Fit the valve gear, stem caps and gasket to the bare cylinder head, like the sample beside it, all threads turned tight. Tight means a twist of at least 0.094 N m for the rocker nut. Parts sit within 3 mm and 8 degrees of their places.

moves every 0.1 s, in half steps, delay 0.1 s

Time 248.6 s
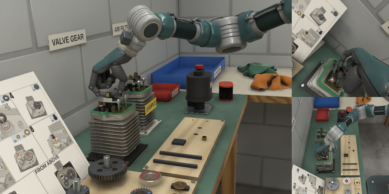C516 R472562469499600500403499525001t514535607i523557608m506544571r490541563l478540557e564529510

hold
Rt502499500i499501500
Rt501498500i499504500
Rt501497500i500505500
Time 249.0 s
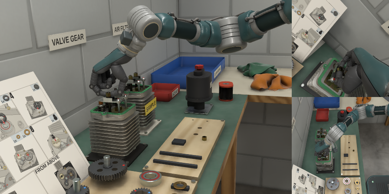C516 R472562470499600500403499525003t518533607i519558608m506544572r490541563l478540557e564529510

Rt498498499i502503499
Rt493500500i506500500
Rt489502500i509497500
Rt490503500i508496500
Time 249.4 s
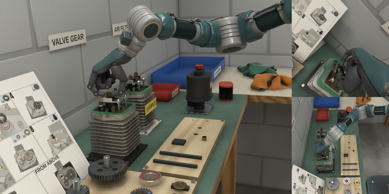C516 R472562469499600500403499525006t514531606i523561608m506544572r490541563l478540557e564529509

Rt495503500i503496500
Rt502505499i499494499
Rt505507498i496493498
Rt506506499i496494498
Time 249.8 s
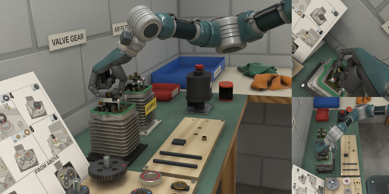C516 R472562469499600500403499525000t509536606i527556608m506544572r490541563l478540557e564529509

Rt505504499
Ri497496498
Rt505503498i497496498
Rt505503498i496496498
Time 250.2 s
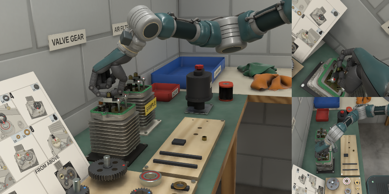C516 R472562469499600500403499525000t511536607i525555608m506544572r490541563l478540557e564529510

Rt506503498
Rt506504497i496496497
Rt506505497i497496497
Ri497496497
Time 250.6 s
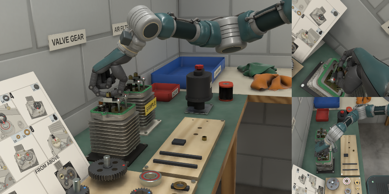C516 R472562469499600500403499525001t516534607i521557608m506544572r490541563l478540557e564529510

Rt502500500i498500500
Rt502499500i499503500
Rt501498499i499505499
Rt499498499i501504499
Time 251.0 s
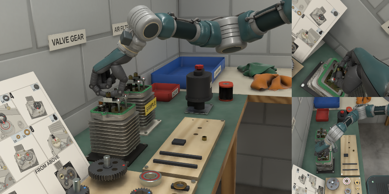C516 R472562469499600500403499525004t519533607i518559608m506544572r490541563l478540557e564529510

Rt495499500i505501500
Rt491501500i509498500
Rt490502500i509496500
Rt493503500i505496500
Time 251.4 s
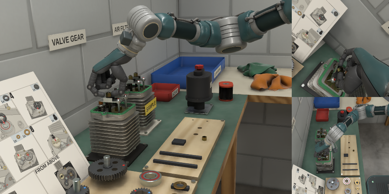C516 R472562469499600500403499525005t512532606i525561608m506544572r490541563l478540557e564529509

Rt499504499i500495499
Rt504506499i497493499
Rt505507499i496493498
Rt505505499
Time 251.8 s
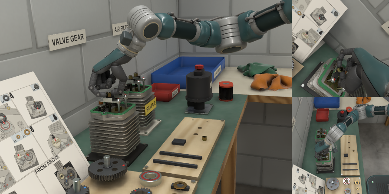C516 R472562469499600500403499525000t509536606i527555608m506544572r490541563l478540557e564529509

Rt505504499
Rt505503498i496497498
Rt505503498
Rt506503498i496497498
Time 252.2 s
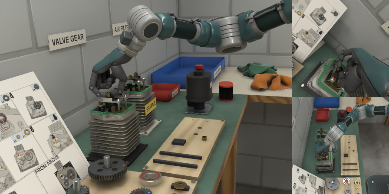C516 R472562469499600500403499525000t512536607i525556608m506544572r490541563l478540557e564529510

Ri496496497
Rt506504497i496496497
Rt505505497
hold
